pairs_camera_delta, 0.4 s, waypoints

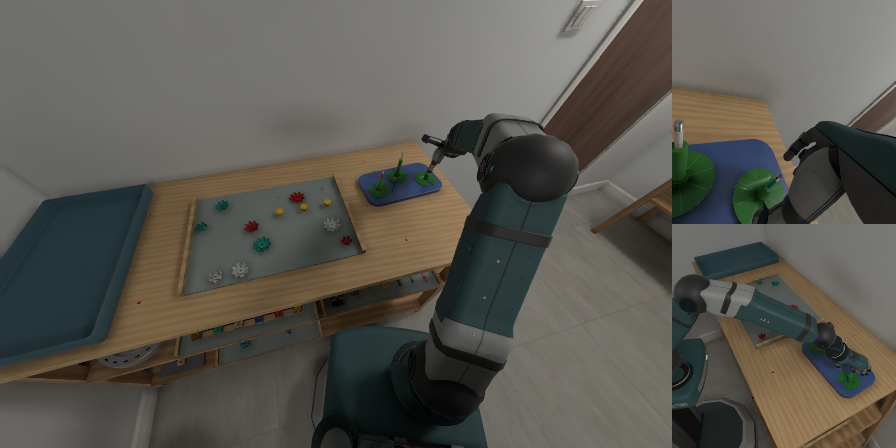R 354 -214 829, -17 51 84, 52 -68 52, 46, tips 15 4 123, 15 87 122, 6 43 74. Camera 616, 0 -61 -80

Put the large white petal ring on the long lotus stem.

position x=-51 y=-14 z=-68 rotation rx=+0.1 ry=-2.6 rz=-3.4 grip=-15 thumb thumb_x=+0 thumb_y=+10 thumb_z=-12 index index_x=+1 index_y=-10 index_z=-13 middle middle_x=+0 middle_y=+0 middle_z=-1
